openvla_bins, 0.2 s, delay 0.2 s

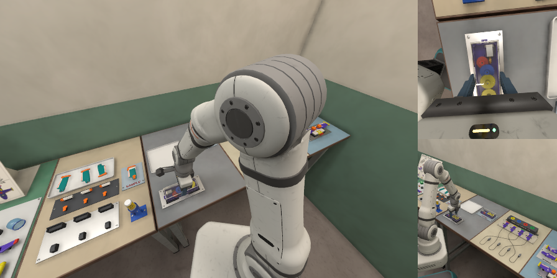R -124 220 635, -16 75 64, -42 -64 64, 53. Base. Camera 1442, 0 -71 -70

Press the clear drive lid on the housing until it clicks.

128 128 128 128 129 127 158 128 128 128
